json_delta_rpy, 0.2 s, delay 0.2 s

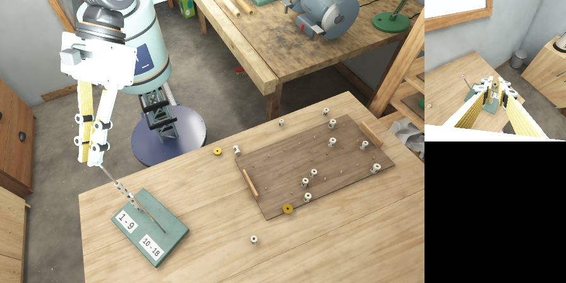R 690 -143 348, 45 -49 -74, -74 -67 0, 15. Camera 1100 46 805, -57 12 -81, 36 93 -12

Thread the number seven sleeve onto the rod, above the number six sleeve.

{"arm": {"position": {"x": -0.2, "y": 0.0, "z": -5.0}, "grip": 0.00}}
